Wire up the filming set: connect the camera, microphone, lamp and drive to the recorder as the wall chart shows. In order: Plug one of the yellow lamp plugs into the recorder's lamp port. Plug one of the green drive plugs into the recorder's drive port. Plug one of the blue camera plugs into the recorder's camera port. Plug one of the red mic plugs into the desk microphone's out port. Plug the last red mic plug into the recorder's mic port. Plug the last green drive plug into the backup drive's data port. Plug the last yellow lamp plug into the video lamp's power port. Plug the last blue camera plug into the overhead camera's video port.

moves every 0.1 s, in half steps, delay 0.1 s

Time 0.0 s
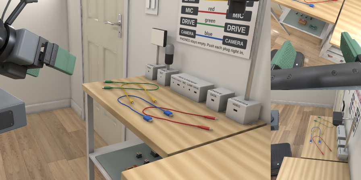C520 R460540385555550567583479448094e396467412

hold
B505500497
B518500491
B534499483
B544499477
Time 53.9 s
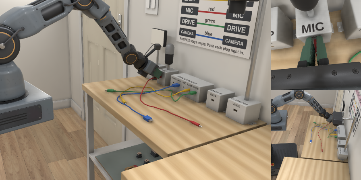C520 R533593560571557542550500414009e451505499

hold
hold
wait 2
R497496499
R494488496500500500510
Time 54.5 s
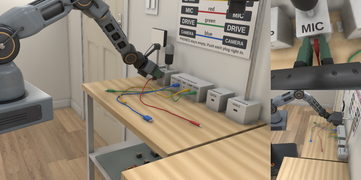C520 R533592560571557541550500413018e451505499

R489470483500502500500
R487458464500508500500
R496460439500520500500
R508476419498530501500
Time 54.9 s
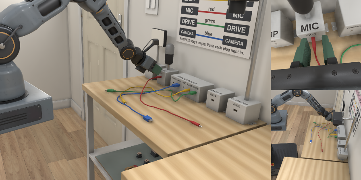C520 R530585555573556539546500411028e448499496

R518490413498536501500
R520498412500540500500
R521502414501540502500
R521500414500540500500
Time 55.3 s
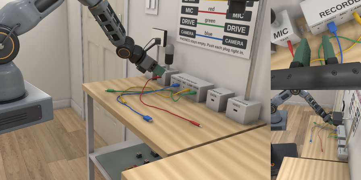C520 R534583536581556518522500402028e447493492

R521500414498540501500
R519502414498538501500
R519502414500538500500
R519502414500540500500
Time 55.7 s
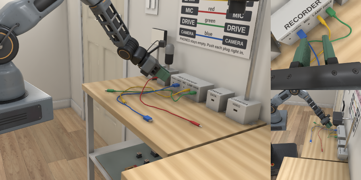C520 R538583518582557495494500400028e449492488

R517500415500540500500
R517500415500538500500
R517500415500538500500
R516500418499540503500
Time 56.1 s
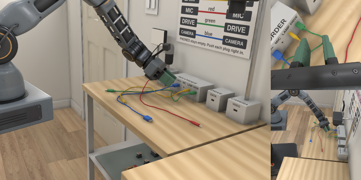C520 R541583500577557472466501406028e452492485

R516500418499540503500
R516500418500538500500
R515504416500538500500
R514506419500538500500
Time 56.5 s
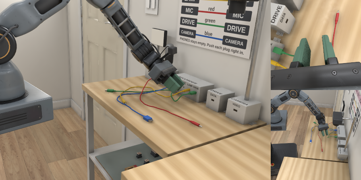C520 R544583482566558452441500419028e456495481

R517514420500536500500
R516526424500532500500
R515538446500522500500
R512540471
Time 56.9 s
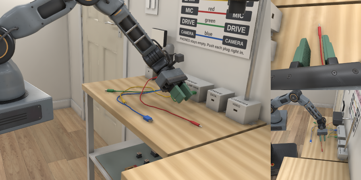C520 R548588465551558437422500437028e462500476

R508530488
R504516494499500498500
hold
hold
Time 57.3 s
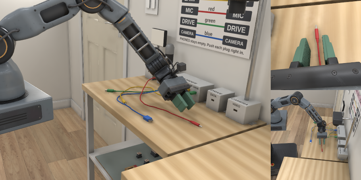C520 R549593462550557435421500439028e465506475

hold
hold
R512508487501502502497
R523518471
R527530465500502500500
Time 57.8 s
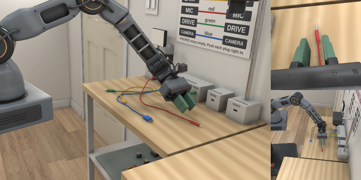C520 R550594461549558435420500439028e466507475

R525534470
R516528481
R509518490500500500500
hold
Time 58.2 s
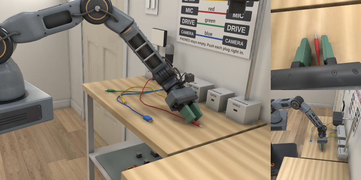C520 R555600455549558435420500440025e470513472

hold
R500500500
R500500500500500500475
hold
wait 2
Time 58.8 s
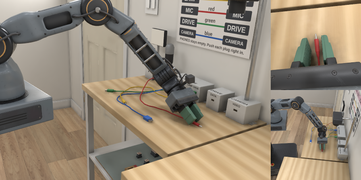C520 R555601455549558435420500440025e470514472

hold
hold
hold
hold
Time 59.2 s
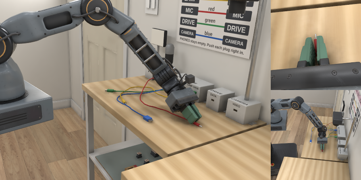C520 R555601455549558435420500440009e470514472

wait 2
R499492503
R497480508
R494462518504492505500
R491452525509482511500
R489454531513476516500
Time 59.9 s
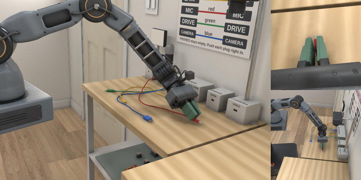C520 R554597457550559436421500438009e468510472

R490466534514472518500
R490478539514470518500
R488484539513468516500
R488488544514468514500
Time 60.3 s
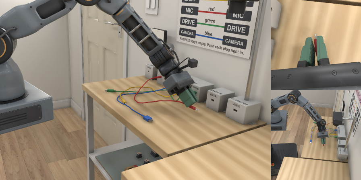C520 R552589464553571453435497424009e463499470

R486492545513466512500
R487496547511464511500
R488498548512464508500
R488500548511464506500
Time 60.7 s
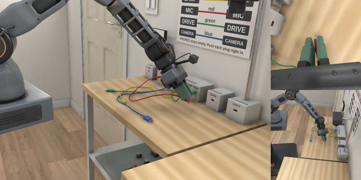C520 R550587474555579474457500410009e459493469

R486500549510464504500
R484500550512464502500
R484500550510464498500
R486500549509464496500
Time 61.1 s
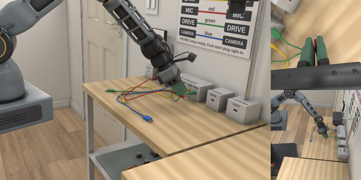C520 R547587485557582495482507402009e457490469

R485500552510464492500
R485498554508464488500
R483500553507464486500
R485500554507466484500
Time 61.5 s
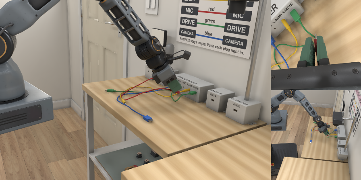C520 R544587496560578516509513401009e455489470

R485500554505468481500
R488502555502470478500
R492504553501472476500
R503512555500474474500
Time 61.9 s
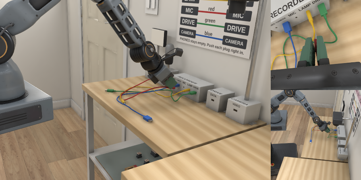C520 R541587507564569533534513407009e455489472

R515520552501478476500
R528524541500488485500
R531522528501496493500
R524514516
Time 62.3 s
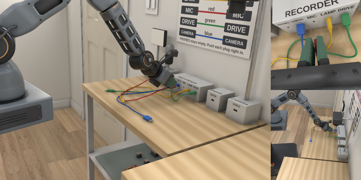C520 R544591518568559543549506413009e459496476

R514504507
hold
hold
hold
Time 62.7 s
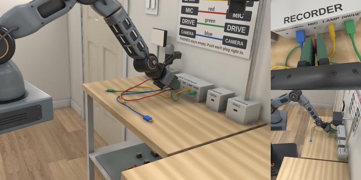C520 R547592520569558544550506413009e461500477

R503500501
R506502504
R509502505
R509500505
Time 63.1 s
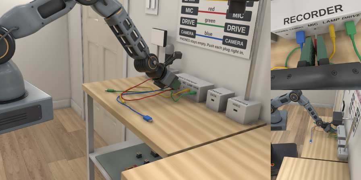C520 R548593521569558544550506413009e461500477

R510500504
R511500506
R511500506
R509500505
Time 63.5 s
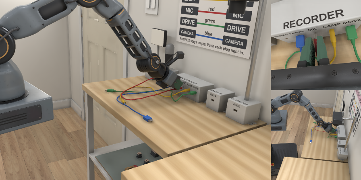C520 R551593522569558544550506413009e462502478

R509500505
R512500508
R512500508
R514500507
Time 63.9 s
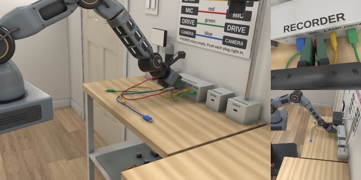C520 R552593523569558544550506413009e462503478

R514498507
R517498510
R517498510
R517498510
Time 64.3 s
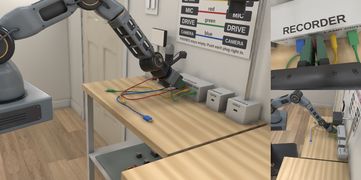C520 R553593523568559543550506413009e463504479

hold
hold
R520498511
R521498513
R523498514
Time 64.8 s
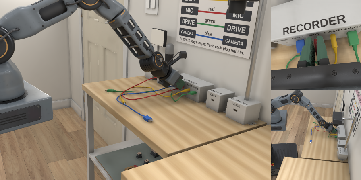C520 R553593523568560543550506413009e463504479

R525498513
hold
hold
hold
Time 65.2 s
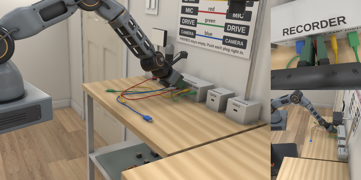C520 R553593523568560543550506413009e463504479

R509498507
R500498500
R497498499
hold
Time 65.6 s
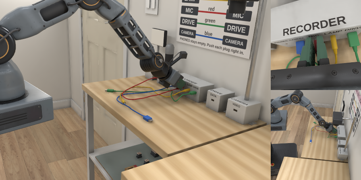C520 R553593523569558544550506413009e463504479

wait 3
R497498499
hold
hold
R497498499500500500510
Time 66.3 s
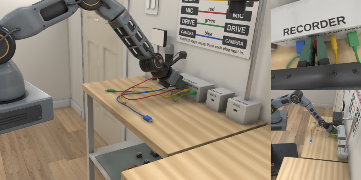C520 R553593523569558544550506413009e463504479

hold
hold
hold
hold
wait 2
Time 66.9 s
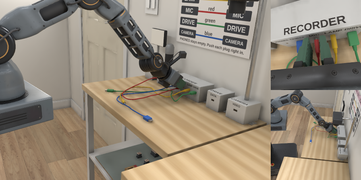C520 R553593523569558544550506413019e463503479

hold
hold
hold
R501500502
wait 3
R498508496
R498514494500500500481
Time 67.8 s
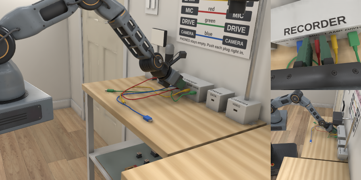C520 R553593523569558544550506413019e463504479

hold
hold
hold
hold
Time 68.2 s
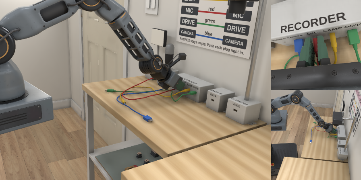C520 R553594523569558544550506413010e463504479

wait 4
R503500501
R505500502
R509500505499500498500
R511500506
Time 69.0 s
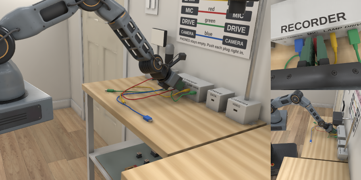C520 R553594523569558544550507413009e463504479

R514500507501500497500
R515500509
R517500510
R514500507501500497500
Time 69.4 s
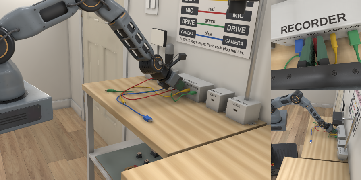C520 R553594523569558544550506414009e463505479

hold
hold
hold
R505498502
R499498498
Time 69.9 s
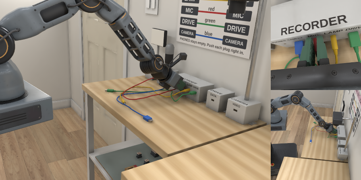C520 R554594524569557544550506414009e464506479

hold
R499498498
hold
hold
R499498498500500500510
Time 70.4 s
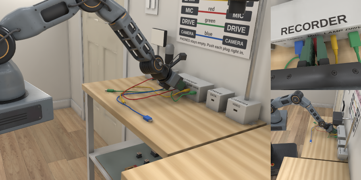C520 R554594524569557544550506414009e463505479

hold
hold
hold
hold
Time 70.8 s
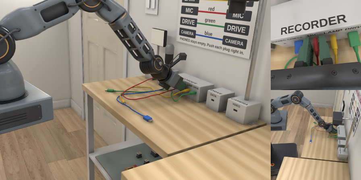C520 R553594523569557544550506414019e463505479

hold
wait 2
R497492499
R492482497500498500516
R482468494500492500500
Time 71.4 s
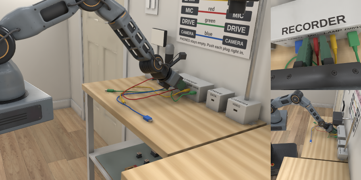C520 R553593523569557544550506414019e463504479

R474460495500482500500
R470466500499472498500
R467478503500466500500
R466486506498464501500
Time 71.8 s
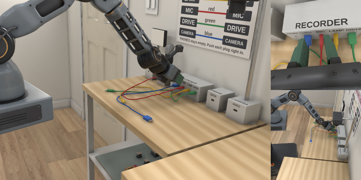C520 R548586523562556554563505422035e460498475

R466490506498462501500
R464494508498460501500
R464496508500462500500
R464496508500462500500
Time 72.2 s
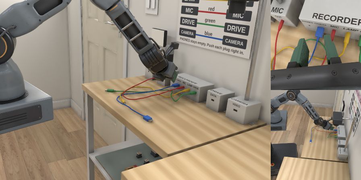C520 R540584524545557568582505443035e460495472

R464498506500462500500
R464498506500460500500
R464500508498460501500
R464500508497462499500
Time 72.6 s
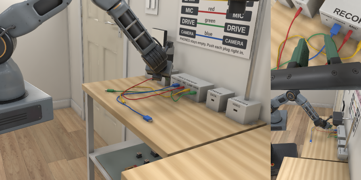C520 R532583526524557578595504468035e461495470

R464500506499462498500
R464500506500462500500
R464502506500462500500
R464500506500462500500
